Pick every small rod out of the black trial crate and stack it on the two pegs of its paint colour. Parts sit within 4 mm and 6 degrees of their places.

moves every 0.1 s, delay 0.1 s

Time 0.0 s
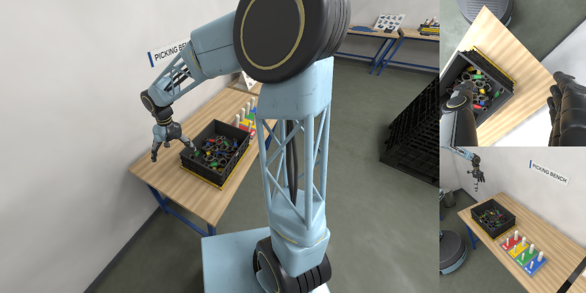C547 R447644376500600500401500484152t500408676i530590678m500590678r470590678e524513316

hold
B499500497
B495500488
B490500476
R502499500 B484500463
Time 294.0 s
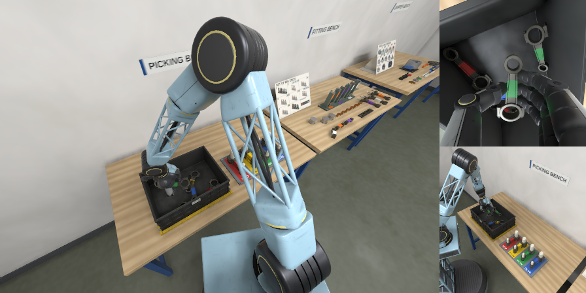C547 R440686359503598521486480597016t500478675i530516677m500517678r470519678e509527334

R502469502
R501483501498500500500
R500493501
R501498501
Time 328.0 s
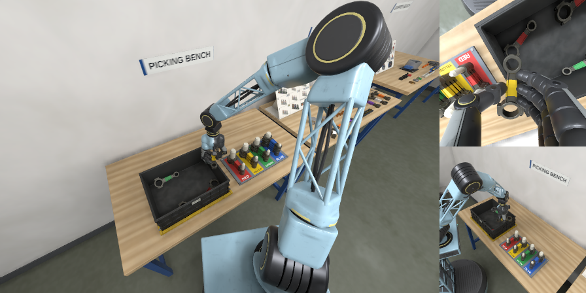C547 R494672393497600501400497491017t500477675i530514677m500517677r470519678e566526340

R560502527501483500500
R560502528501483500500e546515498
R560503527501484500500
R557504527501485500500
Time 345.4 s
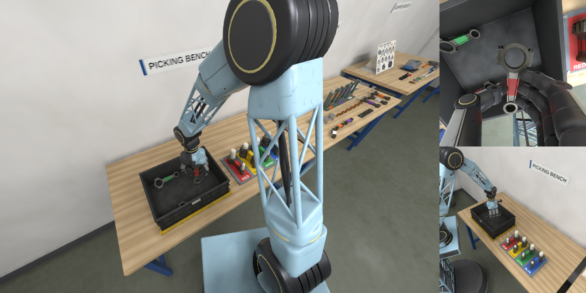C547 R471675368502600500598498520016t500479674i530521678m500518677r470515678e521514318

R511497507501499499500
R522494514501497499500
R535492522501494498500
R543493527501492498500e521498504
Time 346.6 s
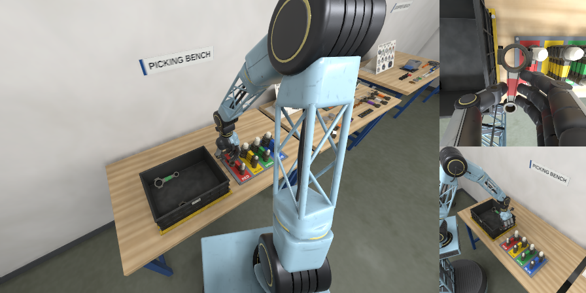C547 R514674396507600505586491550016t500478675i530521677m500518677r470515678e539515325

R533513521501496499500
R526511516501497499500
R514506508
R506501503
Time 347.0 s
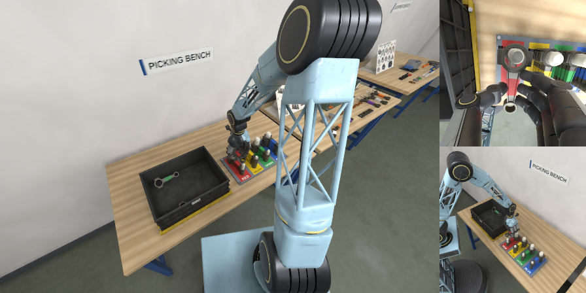C547 R528679405508599507583490555016t500478675i530521677m500518677r470515678e544519332

hold
hold
hold
R499504500499500502500
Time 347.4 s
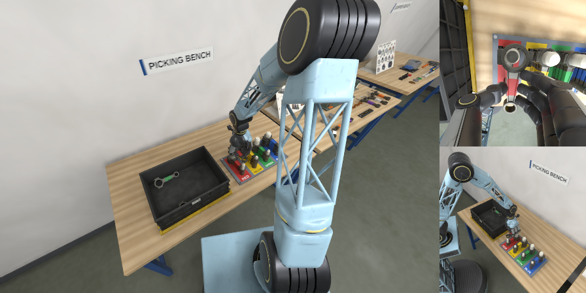C547 R530680406508599507582490556016t500478675i530521677m500518677r470515678e545519333

R498509500498500504500
R499513501498500504500
R500514501
R500515500
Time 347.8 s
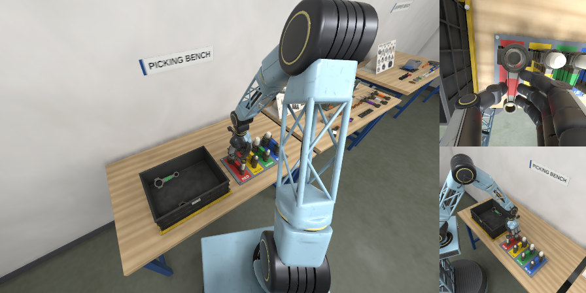C547 R529683406504600505583494556016t500478675i530521677m500518677r470515678e547521336

R500517500
R500522500e500512517
R500527500
R500525500
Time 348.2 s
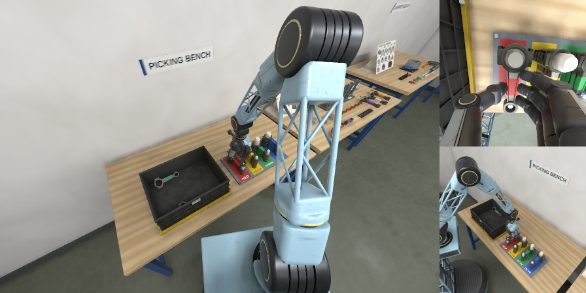C547 R529691406504600505583494556016t500478675i530521677m500518677r470515678e547525342

R499519500t500517494i500491497m500490497r500490496
R499510500t500506498i500497499m500497499r500497499
Rt500499500i500501500m500501500r500501500
hold
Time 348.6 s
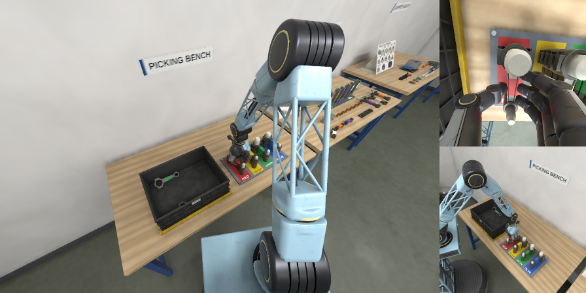C547 R529700406504600504583494556017t500478675i530521677m500518677r470515678e545530348

Rt500499500
Rt500499500i500501500m500501500r500501500
Rt500498500i500502500m500502500r500502500
Rt500498500i500503500m500503500r500503500
Ri500502500m500502500r500501500
Ri500501500m500503500r500504500
Rr500506500
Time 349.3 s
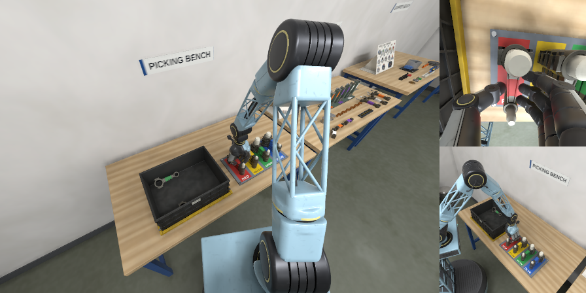C547 R529700406504600505583494556025t500474675i530525677m500522678r470519678e545530348

Rt500499500i500499500
Rm500501500
hold
Ri500500501
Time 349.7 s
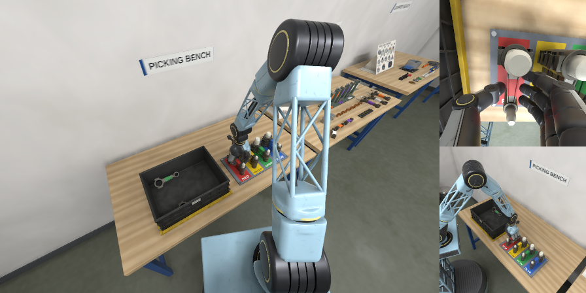C547 R529700406504600505583494556028t500473675i530525677m500525678r470525678e545530348

R500498500t500499501
R500488500
R500475500
R500459500
R499449498
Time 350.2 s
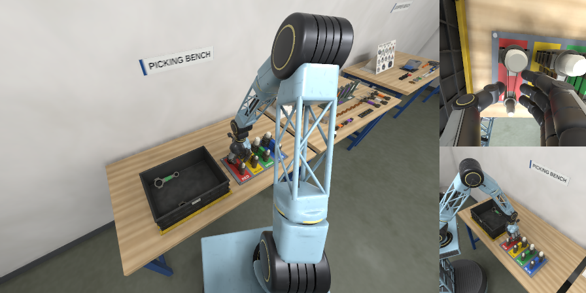C547 R529693406504600505583494556029t500472676i530525678m500525678r470525678e546527345

R493445494499499500500
R484450486t500499500i500502500m500502500r500502500
R469468475499498499500t500495500i500505500m500506500r500505500e492483468
R456487464498497499500t500492500i500508500m500509500r500508500
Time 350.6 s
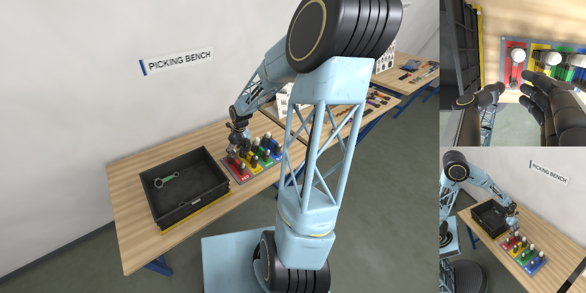C547 R525672402504600505582494557030t500472676i530526678m500526678r470526678e547517328

R449498458498497499500t500489500i500510500m500510500r500510500
R448500458498497499500t500488500i500511500m500511500r500511500
R449500457498497499500t500489500i500511500m500510500r500510500
R449500458498497499500r500507500
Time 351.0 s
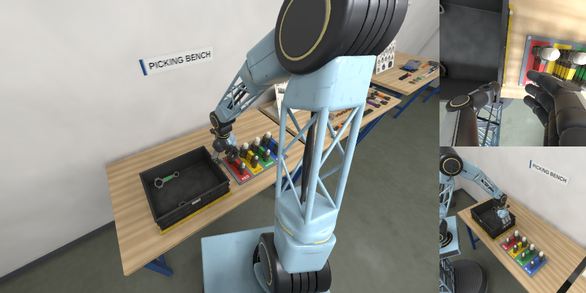C547 R505670385506600503580493560054t500460676i530538679m500538678r470538678e540513320

R448500457499497499500
R448500457499497499500
R449500457499497499500
R450502459498498499500e481502497
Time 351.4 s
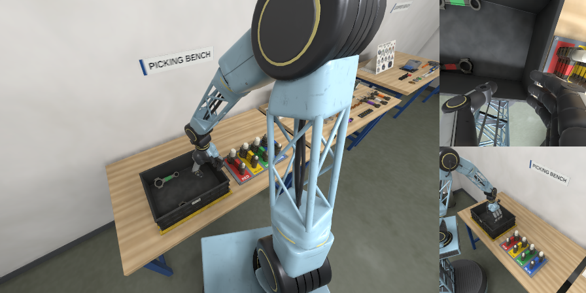C547 R484670368508600503577492564064t500455676i530543678m500542678r470543678e530511314

R453506461498498499500
R457511464
R464515470499498500500
R473516478
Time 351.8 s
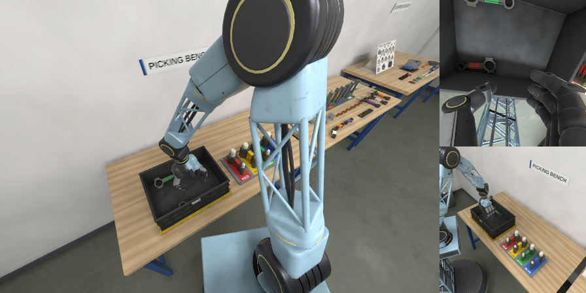C547 R465673352510600502575492566064t500455676i530543678m500543678r470543678e521513313

R485511488
hold
hold
hold
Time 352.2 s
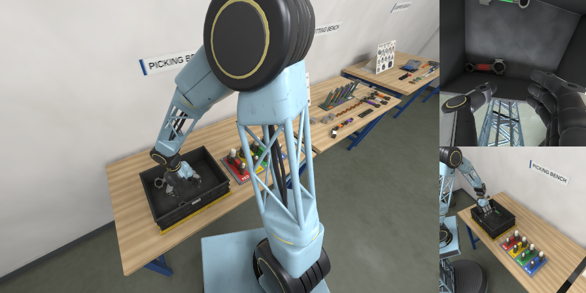C547 R459677347510600501574492566064t500455676i530543678m500543678r470543678e515515315

hold
R500500500
hold
hold
R500510500500500498500
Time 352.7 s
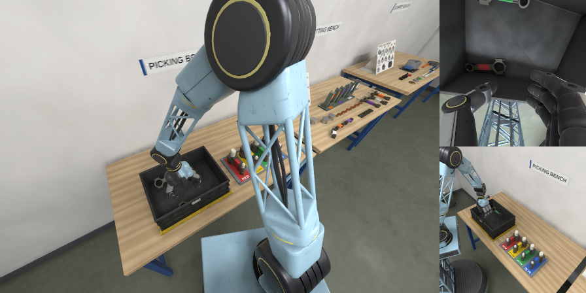C547 R459677347509600501574492566064t500455676i530543678m500543678r470543678e515515315

R500522500500500495500
R499537500500500492500
R499546499501500490500
R499550499502500489500e449536524
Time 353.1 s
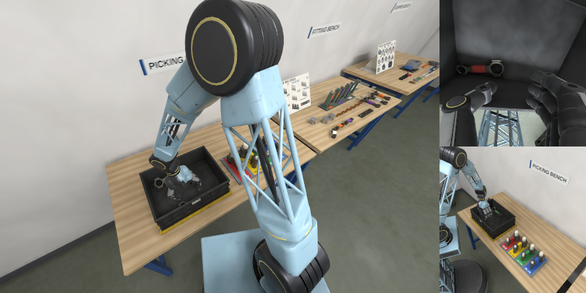C547 R460688347517599501574487566064t500455676i530543678m500543678r470543678e507520320

R498549500502500489500
R499541500501500492500
R500530499
R501520502
